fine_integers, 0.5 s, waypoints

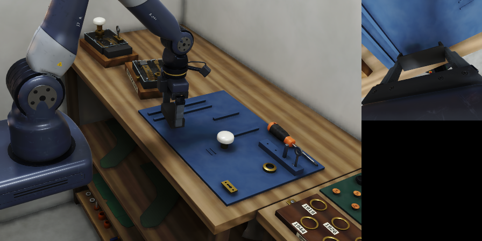R 433 -2 72, 0 0 -100, -19 -98 0, 100. Base. Camera -147 -972 755, 45 72 -53, 87 -50 7
43326,-196,7236,31242,-2927,-1,9994,0,0,0

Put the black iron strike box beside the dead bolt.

46905,12426,10363,29611,-10635,0,8991,-21,11,-4
